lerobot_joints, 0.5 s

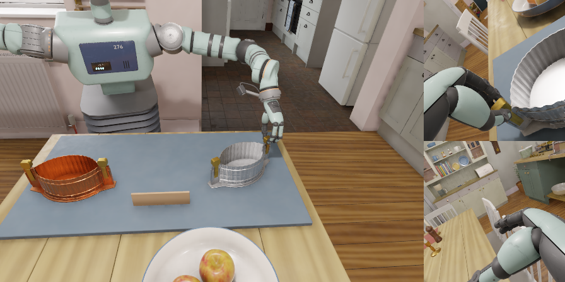R joints -48 93 90 144 78 -71 166, 452 -313 342, 74 55 -38, 57 -82 -7, 81, tips 13 -10 103, 18 89 104, 3 90 105. L joints 47 81 -22 92 89 -71 51, 611 433 104, 4 -9 -100, -99 -14 -3, 9, tips 16 -28 104, 18 -51 105, 3 -48 104. Torso joints 136. Base. Camera 1166 67 562, -76 25 -59, 30 95 3
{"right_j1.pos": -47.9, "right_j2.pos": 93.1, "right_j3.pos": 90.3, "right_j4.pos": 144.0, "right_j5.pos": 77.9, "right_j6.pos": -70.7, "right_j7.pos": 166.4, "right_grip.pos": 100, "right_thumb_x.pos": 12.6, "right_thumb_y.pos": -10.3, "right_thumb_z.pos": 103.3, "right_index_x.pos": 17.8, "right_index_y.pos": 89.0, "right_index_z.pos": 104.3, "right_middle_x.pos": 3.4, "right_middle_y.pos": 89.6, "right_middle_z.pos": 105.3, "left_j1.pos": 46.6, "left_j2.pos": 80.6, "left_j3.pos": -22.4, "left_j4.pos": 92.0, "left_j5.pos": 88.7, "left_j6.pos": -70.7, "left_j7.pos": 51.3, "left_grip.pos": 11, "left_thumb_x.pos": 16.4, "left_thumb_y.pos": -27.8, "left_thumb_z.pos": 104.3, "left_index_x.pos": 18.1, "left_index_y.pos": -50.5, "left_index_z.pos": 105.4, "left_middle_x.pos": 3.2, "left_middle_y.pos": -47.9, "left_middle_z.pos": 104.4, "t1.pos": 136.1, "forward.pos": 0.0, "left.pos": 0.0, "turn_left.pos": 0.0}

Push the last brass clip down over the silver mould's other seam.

{"right_j1.pos": -47.8, "right_j2.pos": 93.0, "right_j3.pos": 90.4, "right_j4.pos": 144.1, "right_j5.pos": 78.0, "right_j6.pos": -70.7, "right_j7.pos": 166.4, "right_grip.pos": 100, "right_thumb_x.pos": 12.6, "right_thumb_y.pos": -10.3, "right_thumb_z.pos": 103.3, "right_index_x.pos": 17.8, "right_index_y.pos": 89.0, "right_index_z.pos": 104.3, "right_middle_x.pos": 3.4, "right_middle_y.pos": 89.6, "right_middle_z.pos": 105.3, "left_j1.pos": 46.4, "left_j2.pos": 80.7, "left_j3.pos": -22.4, "left_j4.pos": 92.1, "left_j5.pos": 88.6, "left_j6.pos": -70.7, "left_j7.pos": 51.3, "left_grip.pos": 25, "left_thumb_x.pos": 14.8, "left_thumb_y.pos": -21.9, "left_thumb_z.pos": 104.4, "left_index_x.pos": 18.1, "left_index_y.pos": -56.6, "left_index_z.pos": 105.4, "left_middle_x.pos": 3.0, "left_middle_y.pos": -55.3, "left_middle_z.pos": 104.9, "t1.pos": 136.0, "forward.pos": 0.0, "left.pos": -0.1, "turn_left.pos": 0.0}
